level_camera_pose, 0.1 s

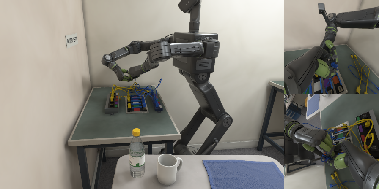R -72 366 1347, 90 31 31, 4 64 -77, 4, tips 15 37 124, 24 56 125, 6 55 125, -10 43 56, -22 42 51. L -63 362 1340, -13 73 68, 99 9 9, 16, tips 14 -25 124, 15 -68 125, 7 -43 74, -10 -40 66, -21 -39 59. Base. Camera 553, 0 35 94, 100 1 0
R482592587590531531504564423004t500500500i500500500m500500500r500500500l500500500 L484591585487573568599509509016t500500500i500500500m500500500r500500500l500500500 B500500500

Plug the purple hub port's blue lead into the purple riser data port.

R482592587590531531504564423000t501517494i499493497m499491495 L484591586487572568599510509015t500499501i499500500l500500499
